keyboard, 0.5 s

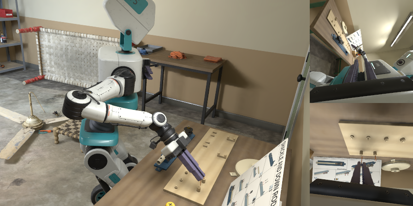R 208 622 817, 66 65 -37, 54 -6 84, 7. L 2 462 1541, 22 0 -98, -1 -100 0, 24. Base. Camera 701, 2 38 92, 100 -6 0

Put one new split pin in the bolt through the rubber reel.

R> d58 r25 w82 i30 e29 l14 x7
